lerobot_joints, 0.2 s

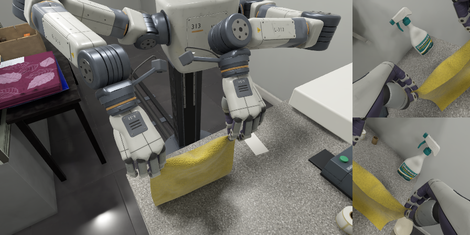R joints -32 125 29 101 107 -42 18, 582 -337 1066, 1 0 -100, 97 24 1, 0, tips 15 39 125, 21 53 125, 4 52 125, -12 47 122, -28 49 109. L joints 97 -1 -80 82 59 -91 74, 564 -137 1065, 1 0 -100, -99 10 -1, 0, tips 15 -39 125, 21 -54 126, 4 -53 125, -12 -48 122, -28 -50 109. Torso joints 654. Base. Camera 852 -360 1443, -71 21 -68, 33 94 -5
{"right_j1.pos": -31.6, "right_j2.pos": 125.0, "right_j3.pos": 28.9, "right_j4.pos": 100.7, "right_j5.pos": 106.9, "right_j6.pos": -41.5, "right_j7.pos": 17.6, "right_grip.pos": 0, "right_thumb_x.pos": 14.7, "right_thumb_y.pos": 38.9, "right_thumb_z.pos": 124.7, "right_index_x.pos": 21.2, "right_index_y.pos": 53.2, "right_index_z.pos": 125.5, "right_middle_x.pos": 3.8, "right_middle_y.pos": 52.2, "right_middle_z.pos": 125.4, "right_ring_x.pos": -12.5, "right_ring_y.pos": 46.8, "right_ring_z.pos": 122.0, "right_little_x.pos": -27.9, "right_little_y.pos": 49.4, "right_little_z.pos": 109.2, "left_j1.pos": 96.8, "left_j2.pos": -1.1, "left_j3.pos": -80.0, "left_j4.pos": 81.7, "left_j5.pos": 58.9, "left_j6.pos": -91.4, "left_j7.pos": 73.9, "left_grip.pos": 0, "left_thumb_x.pos": 14.8, "left_thumb_y.pos": -38.7, "left_thumb_z.pos": 124.6, "left_index_x.pos": 20.9, "left_index_y.pos": -53.9, "left_index_z.pos": 125.8, "left_middle_x.pos": 3.8, "left_middle_y.pos": -52.9, "left_middle_z.pos": 124.8, "left_ring_x.pos": -12.5, "left_ring_y.pos": -47.7, "left_ring_z.pos": 121.9, "left_little_x.pos": -28.0, "left_little_y.pos": -50.0, "left_little_z.pos": 109.2, "t1.pos": 654.5, "forward.pos": 0.0, "left.pos": 0.0, "turn_left.pos": 0.0}

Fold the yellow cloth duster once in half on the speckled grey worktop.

{"right_j1.pos": -42.1, "right_j2.pos": 129.2, "right_j3.pos": 31.2, "right_j4.pos": 94.0, "right_j5.pos": 107.7, "right_j6.pos": -35.2, "right_j7.pos": 16.2, "right_grip.pos": 0, "right_thumb_x.pos": 15.0, "right_thumb_y.pos": 40.3, "right_thumb_z.pos": 124.3, "right_index_x.pos": 21.1, "right_index_y.pos": 51.9, "right_index_z.pos": 125.1, "right_middle_x.pos": 3.9, "right_middle_y.pos": 52.2, "right_middle_z.pos": 125.3, "right_ring_x.pos": -12.5, "right_ring_y.pos": 46.8, "right_ring_z.pos": 122.0, "right_little_x.pos": -27.8, "right_little_y.pos": 49.4, "right_little_z.pos": 109.2, "left_j1.pos": 92.8, "left_j2.pos": -1.6, "left_j3.pos": -82.4, "left_j4.pos": 75.1, "left_j5.pos": 55.4, "left_j6.pos": -85.0, "left_j7.pos": 70.0, "left_grip.pos": 0, "left_thumb_x.pos": 15.2, "left_thumb_y.pos": -39.8, "left_thumb_z.pos": 123.9, "left_index_x.pos": 20.8, "left_index_y.pos": -52.8, "left_index_z.pos": 125.5, "left_middle_x.pos": 3.8, "left_middle_y.pos": -53.0, "left_middle_z.pos": 125.2, "left_ring_x.pos": -12.5, "left_ring_y.pos": -48.0, "left_ring_z.pos": 121.9, "left_little_x.pos": -28.0, "left_little_y.pos": -50.0, "left_little_z.pos": 109.2, "t1.pos": 654.5, "forward.pos": 0.0, "left.pos": 0.0, "turn_left.pos": 0.0}
